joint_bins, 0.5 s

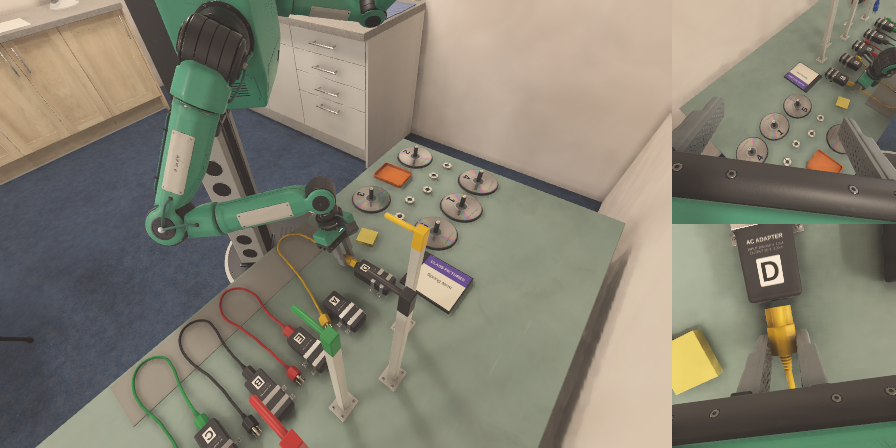R joints -31 26 13 128 -164 86 45, 325 -439 24, 24 -20 -95, -63 -77 0, 23. L joints 72 18 -37 90 -86 84 -36, 624 -18 538, 3 -83 -56, -98 8 -18, 110. Torso joints 703. Camera 350 -961 741, -6 67 -74, 100 1 -7

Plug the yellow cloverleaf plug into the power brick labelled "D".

131 132 126 122 131 125 130 0 128 128 128 128 128 128 128 255 128
